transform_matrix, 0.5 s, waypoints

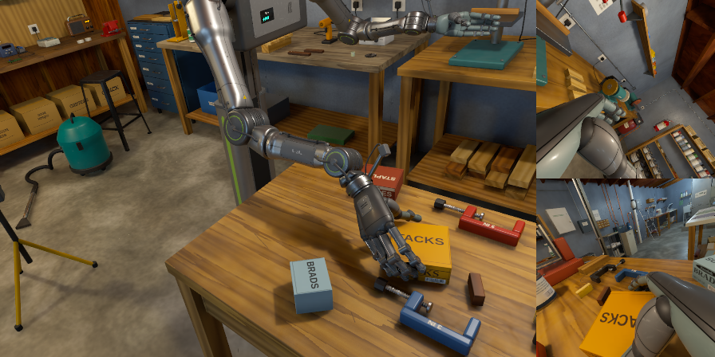R 849 -436 46, 70 30 -64, 39 -92 0, 114, tips 18 -26 139, 25 136 142, 5 138 141, -15 139 136, -33 135 113. L 663 509 285, 89 -46 2, -46 -88 8, 114, tips 18 13 147, 25 -124 148, 5 -124 149, -15 -125 145, -33 -123 122. Camera 1063 -1076 655, -60 59 -54, 75 65 -13
right matrix: 0.593 0.391 0.704 0.849 0.252 -0.920 0.300 -0.436 0.765 -0.001 -0.644 0.046; gripper: 0.114; thumb: 0.018 -0.026 0.139; index: 0.025 0.136 0.142; middle: 0.005 0.138 0.141; ring: -0.015 0.139 0.136; little: -0.033 0.135 0.113
left matrix: 0.021 -0.464 0.886 0.663 0.077 -0.882 -0.464 0.509 0.997 0.078 0.017 0.285; gripper: 0.114; thumb: 0.018 0.013 0.147; index: 0.025 -0.124 0.148; middle: 0.005 -0.124 0.149; ring: -0.015 -0.125 0.145; little: -0.033 -0.123 0.122

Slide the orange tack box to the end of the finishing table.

right matrix: 0.593 0.389 0.705 0.848 0.250 -0.921 0.298 -0.436 0.765 -0.001 -0.644 0.040; thumb: 0.018 -0.032 0.135; index: 0.025 0.132 0.144; middle: 0.005 0.117 0.149; ring: -0.015 0.136 0.138; little: -0.033 0.136 0.112
left matrix: 0.019 -0.464 0.886 0.663 0.076 -0.883 -0.464 0.509 0.997 0.077 0.018 0.285
